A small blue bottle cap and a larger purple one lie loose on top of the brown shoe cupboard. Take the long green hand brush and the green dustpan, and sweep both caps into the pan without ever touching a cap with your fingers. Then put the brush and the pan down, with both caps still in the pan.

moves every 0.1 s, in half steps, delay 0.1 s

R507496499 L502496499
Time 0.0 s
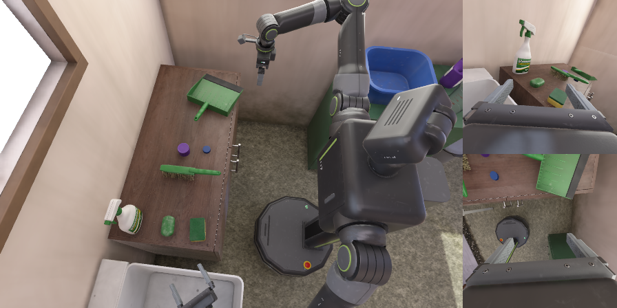C564 R529706443500600500511500599110e600642459 L458758253445507583581480555110e560741212

R507492499 L502492499
R507480499e500488503 L502482499e497486505
R507464499e500472503 L504466499e497468505
R508452501e500462503 L504452499e497458505
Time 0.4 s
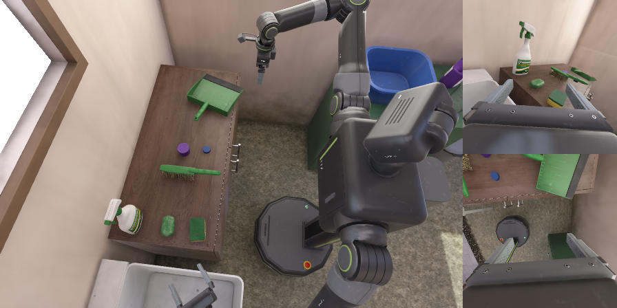C564 R529704443500600500511500599110e600640459 L458757253445507583581480555110e560740211

R508444501e501460502 L504444499e496456501
R507444499e500460500 L502444499e496458501
R507452499e500460500 L502454499e495462504
R507460499e500462500 L502460499e495464507
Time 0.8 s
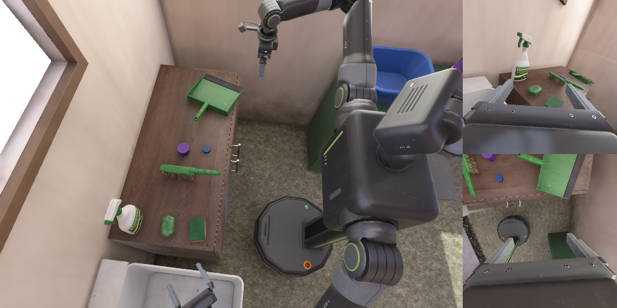C564 R529692443500600500511500599110e600631459 L458744253445507583581480555110e560730211

R506460501e500462500 L502460499e495464507
R508460501e500464500 L502458499e495464507
R508458501e500462500 L503458500e497462505
R507462499e500460500 L503462500e495464507
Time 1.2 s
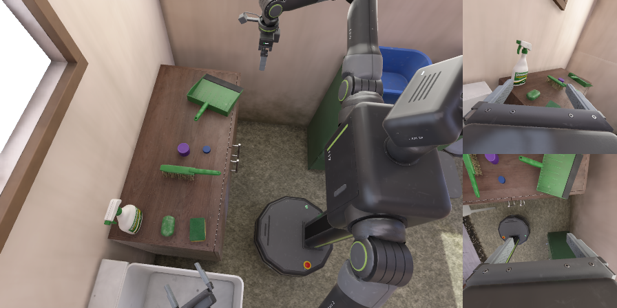C564 R529684443500600500511500599110e600622459 L458736253445507583581480555110e560721211

R507472499e500464500 L503474497e493468511
L503488497
hold
hold
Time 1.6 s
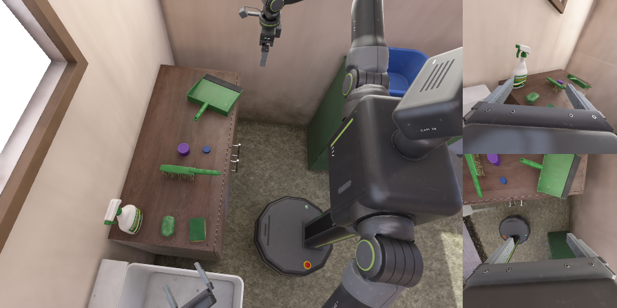C564 R529679443500600500511500599110e600614459 L458732253445507583581480555110e560715212

hold
hold
R498512501501498507497e501544514 L515500506496504501500
R487532503501496514500 L531504513491510505491
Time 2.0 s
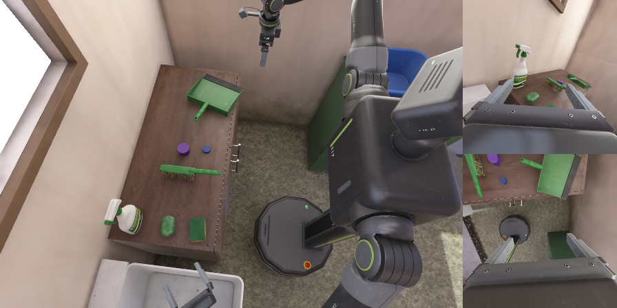C564 R529680443500600500511500599110e600614458 L458732253445507583581480555110e560715212

R472558507502494522487 L553512527485518507500
R461580509502494532477 L569518534479524506484
R454592509500496538500 L580522538476526509500
R449596508499500540490 L586522539476528509477
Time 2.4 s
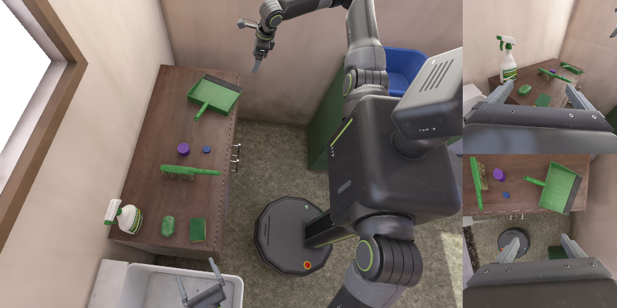C564 R520695445480598501507500600086e601630463 L470736260458517589589491544102e565716211

R444596507497506541500 L587522540476528509500
R442596508496512542490 L584522540479528509493
R444596510496516542500 L584524540481528508500
R444596510494520541490 L584524537481526508492
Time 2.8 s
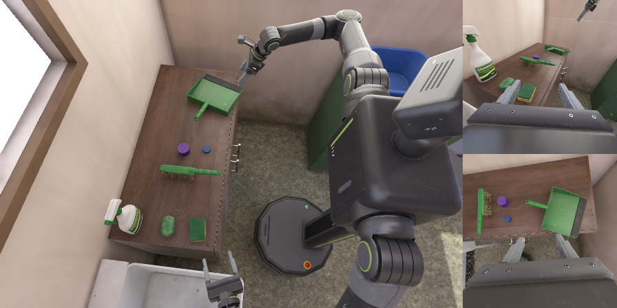C564 R507718447452588500512506599066e605662462 L489742269475530592597503525079e574718212

R446596510496524537500 L584522537482524507500
R448596512501526533491 L584522537484524505493
R448596512506528529500 L583522536488522504500
R449598513509526524500 L582522534490518503494
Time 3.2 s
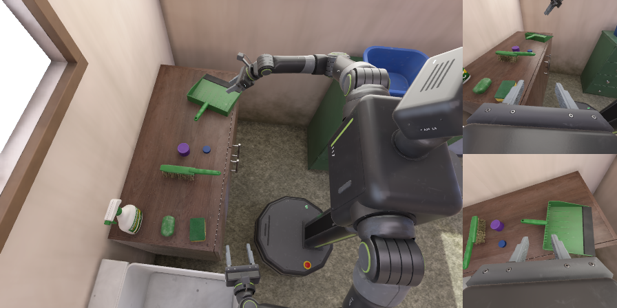C564 R495740450431572510527513596046e607696447 L507747278490541590599511506064e584721217

R449598513513522516500 L581522537488516502500
R452596513518520509500 L581520537490514500500
R459586510518516503500 L581520537492512499500
R469566507516510500500 L581520537493510495500
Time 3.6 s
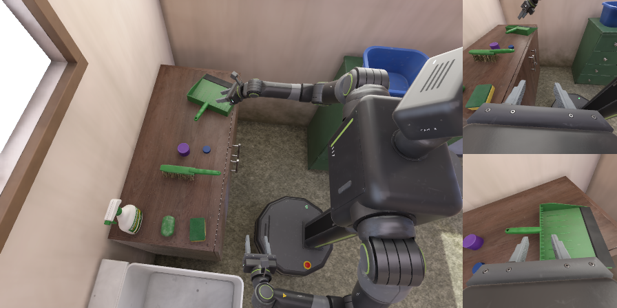C564 R484762453427563528540506591046e597717426 L525753286499548588599512494058e596725226

R483538504512506498500 L581520537495506494500
R494516502 L576518533494504492497
R500504500 L560512526497504493500
R502498499 L541508518498502494500
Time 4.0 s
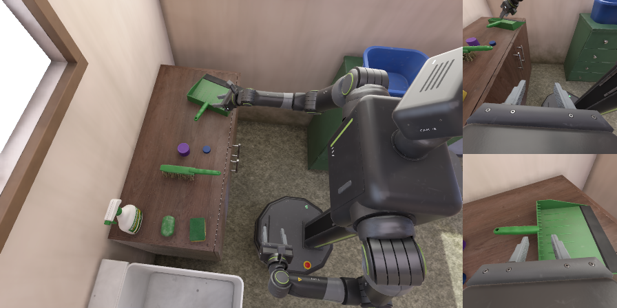C564 R480770454429561534544500590046e589722418 L542757294505552585599507490058e611726240

L519504508
L506500501
hold
hold
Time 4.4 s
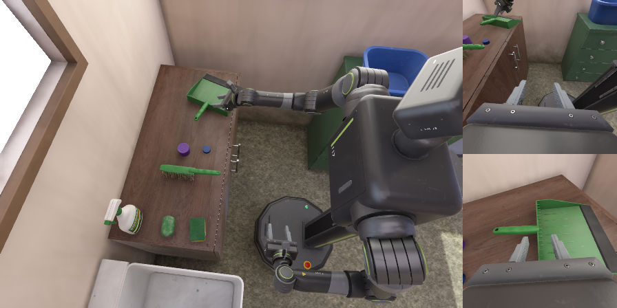C564 R480770454429561534544500590046e589722418 L546759296507553585599505489055e615725245

hold
hold
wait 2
R503492497 L502496496
L502494496
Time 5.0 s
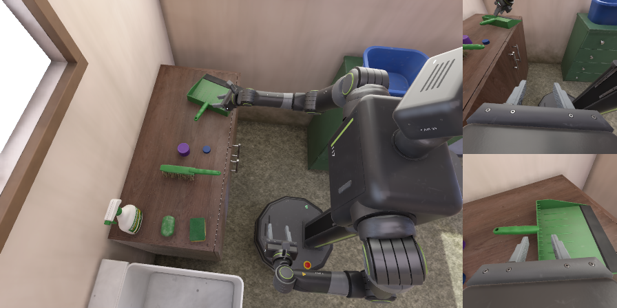C564 R480770454429561534544500590046e589722418 L546759296507553585599505489055e615725245

hold
R503496497
hold
hold
R499504498
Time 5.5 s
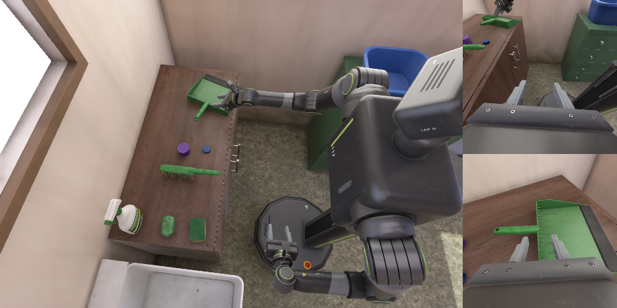C564 R480770454429561534544500590046e590722418 L546758296507553585599505489055e615725244

R494514499500500500494
R488530502
R481544502500500500491
R483548501
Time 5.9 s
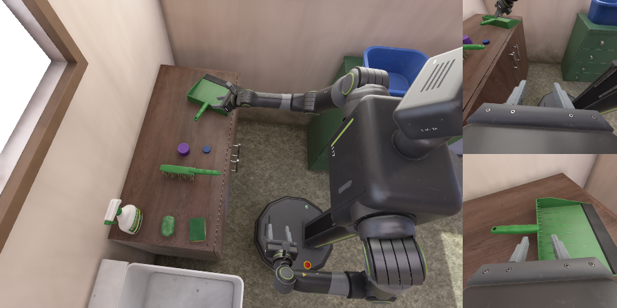C564 R479774455429561534544500590042e586722417 L546758296507553585599505489055e615725244

R487540500
R494526499 L503498497
R500512500502502499462
hold
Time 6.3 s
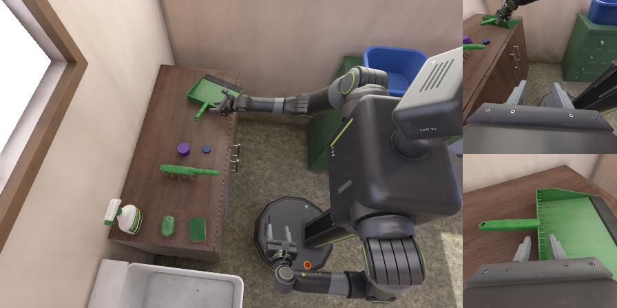C564 R475784455429562534544500590037e579722414 L546758296507553585599505489055e615725244

R503496497500500500500
hold
hold
R503490497
